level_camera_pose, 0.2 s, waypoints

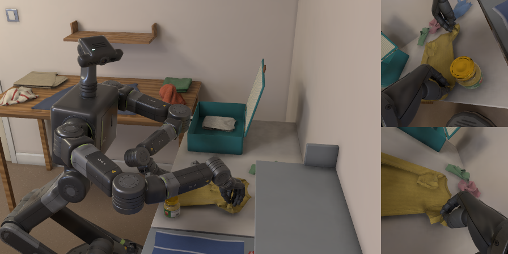R 133 906 1232, 0 100 1, 59 -1 80, 0, tips 12 52 119, 20 56 125, 4 59 127, -13 50 122, -28 52 109. L -91 935 1292, 0 100 0, -94 0 -33, 0, tips 16 -42 125, 21 -56 126, 8 -51 126, -13 -47 121, -28 -49 109. Base. Camera 951, 0 44 90, 100 0 0
R533727558500600501559499580000t500500500i500500500m500500500r500500500l500500500 L477734573500600500406500467000t500500500i500500500m500500500r500500500l500500500 B500500500

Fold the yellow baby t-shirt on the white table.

Rt508523486i500479490m501484492r500501500 L477733573499600500406500467000t505459476i499524488m497514492
